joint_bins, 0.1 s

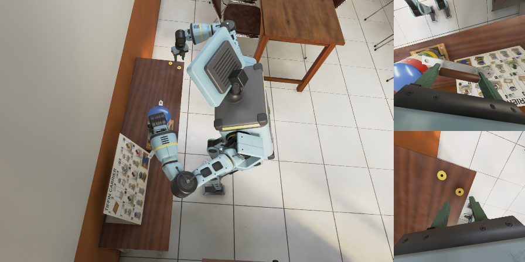R joints 126 88 -118 95 89 -74 -113, 392 -577 103, 0 0 -100, -87 -50 0, 46. L joints 129 42 -90 110 104 -96 42, 452 181 306, 0 1 -100, 45 89 0, 88. Torso joints 432. Base. Camera 354 791 1586, -7 -47 -88, -99 -4 10

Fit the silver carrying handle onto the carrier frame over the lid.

128 128 128 128 128 128 128 106 130 115 128 120 130 130 143 185 128 128 128 128
